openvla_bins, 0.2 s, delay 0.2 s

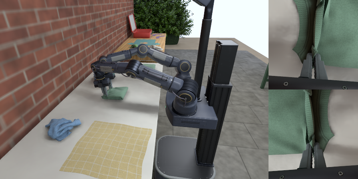R -193 -22 1421, 20 89 42, -96 10 25, 4. L -217 36 1312, 20 89 42, 96 -10 -25, 5. Base. Camera 1457, -3 -89 -46

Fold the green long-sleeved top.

128 128 128 128 128 128 7 128 128 128 128 128 128 5 128 128 128
